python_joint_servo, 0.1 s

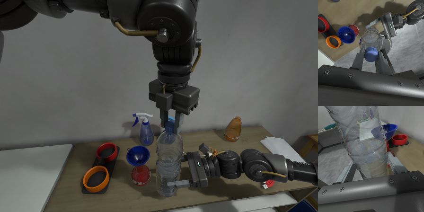R joints 70 41 -100 115 -7 18 -119, 410 -4 152, -12 97 -21, 99 12 0, 77. L joints 137 2 -102 100 -69 46 159, 411 2 378, -1 -1 -100, -54 -84 1, 32. Torso joints 673. Camera 130 8 630, 83 8 -56, 10 -100 0
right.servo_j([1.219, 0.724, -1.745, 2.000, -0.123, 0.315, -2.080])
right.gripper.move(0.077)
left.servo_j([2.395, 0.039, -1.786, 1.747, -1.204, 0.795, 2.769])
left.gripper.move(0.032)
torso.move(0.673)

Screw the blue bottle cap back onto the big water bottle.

right.servo_j([1.221, 0.720, -1.745, 1.987, -0.123, 0.343, -2.084])
right.gripper.move(0.071)
left.servo_j([2.390, 0.041, -1.782, 1.754, -1.204, 0.788, 2.766])
left.gripper.move(0.000)
